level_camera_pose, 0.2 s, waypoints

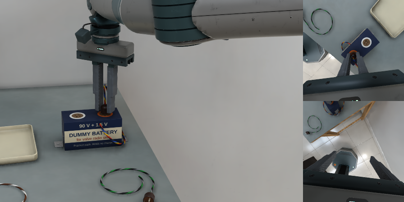R 205 253 1101, 0 100 0, 40 0 92, 128. L -96 445 1040, 0 100 0, -93 0 37, 21. Camera 541, 2 38 93, 100 -4 0
R551563525500600500540500592128 L476611510500600500407500537021

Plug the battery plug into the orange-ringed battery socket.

L476614510500600500407500537000
